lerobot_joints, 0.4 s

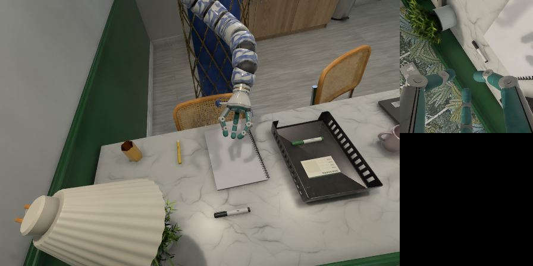R joints -13 0 -21 26 -75 -16 -88, 734 -93 199, 80 -36 -47, 8 85 -52, 35, tips 0 -31 145, 20 12 145, -20 12 145. Torso joints 730. Camera 1083 -193 748, -57 -3 -82, 14 98 -13
{"j1.pos": -13.1, "j2.pos": -0.1, "j3.pos": -20.6, "j4.pos": 26.3, "j5.pos": -75.4, "j6.pos": -15.7, "j7.pos": -88.3, "grip.pos": 25, "thumb_x.pos": 0.0, "thumb_y.pos": -30.7, "thumb_z.pos": 145.4, "index_x.pos": 19.8, "index_y.pos": 11.6, "index_z.pos": 144.9, "middle_x.pos": -19.8, "middle_y.pos": 11.6, "middle_z.pos": 144.9, "t1.pos": 730.3}

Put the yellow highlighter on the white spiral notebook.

{"j1.pos": -1.3, "j2.pos": -2.9, "j3.pos": -28.0, "j4.pos": 28.2, "j5.pos": -57.6, "j6.pos": -12.2, "j7.pos": -81.8, "grip.pos": 28, "thumb_x.pos": 0.0, "thumb_y.pos": -28.6, "thumb_z.pos": 147.1, "index_x.pos": 25.3, "index_y.pos": 14.2, "index_z.pos": 146.7, "middle_x.pos": -25.3, "middle_y.pos": 14.2, "middle_z.pos": 146.7, "t1.pos": 729.3}
